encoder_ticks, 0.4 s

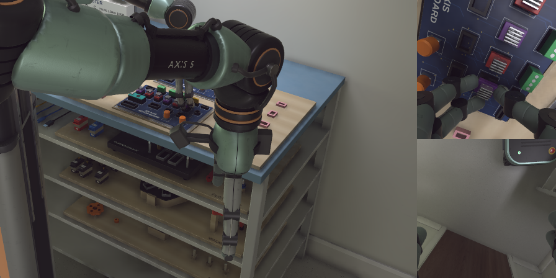R joints -24 88 132 72 -74 -46, 327 -369 1069, 0 0 -100, 0 100 0, 126, tips 0 -75 146, 12 74 147, -12 74 147. L joints -33 31 108 32 -65 -91, 264 342 829, 12 -10 -99, 16 98 -8, 11, tips 0 15 146, 12 -16 147, -12 -9 145. Torso joints 877. Base. Camera 266 -969 1584, 4 83 -55, 100 0 6
1770,3044,3550,2862,1210,1526,126,0,-75,146,12,74,147,-12,74,147,1668,2399,3279,2408,1313,1009,11,0,15,146,12,-16,147,-12,-9,145,877,0,0,2048

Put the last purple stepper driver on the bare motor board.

1781,3021,3550,2854,1188,1519,126,0,-75,146,12,74,147,-12,74,147,1676,2388,3267,2403,1313,999,0,0,10,144,12,-8,144,-12,-8,144,877,0,0,2048
